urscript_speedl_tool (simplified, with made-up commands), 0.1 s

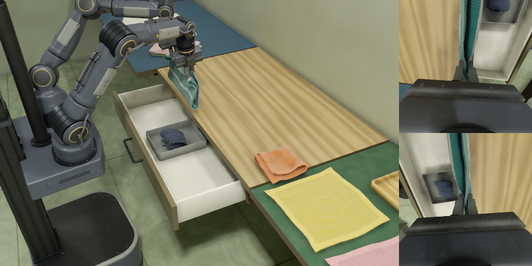R -64 736 1407, 6 99 15, 93 -11 36, 9. L -130 735 1564, 10 99 4, -92 10 -38, 9. Base. Camera 1032, -2 59 81, 100 4 0

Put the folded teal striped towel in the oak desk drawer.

right: speedl(in_tool([-0.211, -0.112, -0.037, 0.04, -0.17, -0.07]), a=5)
right: rq_move(241)
left: speedl(in_tool([0.207, 0.117, -0.017, 0.00, 0.00, 0.00]), a=5)
left: rq_move(242)
set_base([0.000, 0.000, 0.00])
